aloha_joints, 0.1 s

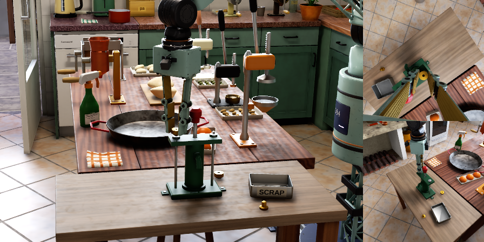R joints -27 52 72 0 56 -19, 879 435 983, 0 0 -100, 71 -70 0, 31. Torso joints 160. Camera 1190 2127 1562, -18 -93 -31, -98 18 1
[-0.473, 0.911, 1.262, 0.003, 0.969, -0.323, 0.18, 0.160]

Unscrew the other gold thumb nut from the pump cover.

[-0.473, 0.910, 1.264, 0.003, 0.968, -0.319, 0.24, 0.160]
